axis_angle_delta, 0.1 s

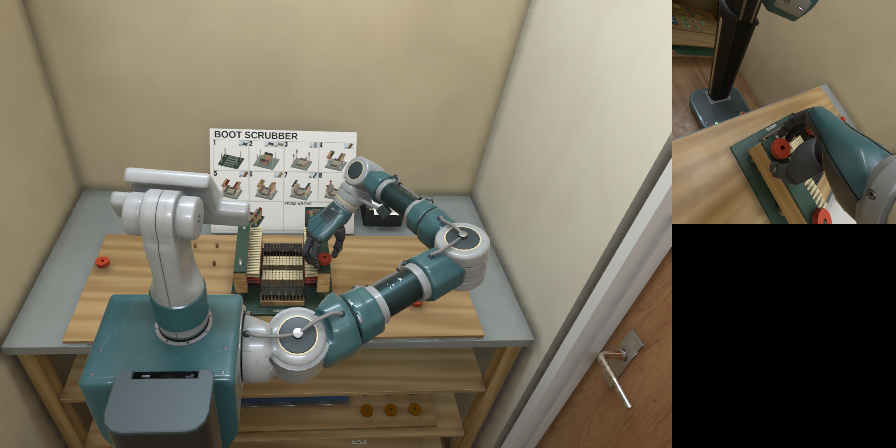R 442 -241 161, 0 0 -100, -50 86 0, 40, tips 15 19 124, 24 75 125, 6 74 125, -10 42 64, -22 40 58. Base. Camera -424 -153 996, 76 -9 -64, -6 -100 7

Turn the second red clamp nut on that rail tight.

position: -1.8 0.8 0.1; thumb: 0.0 0.0 0.0; index: -0.1 0.0 0.0; middle: 0.0 0.0 0.0; ring: 0.0 -0.1 0.2; little: 0.0 0.0 0.1
base: 0.0 0.0 0.0
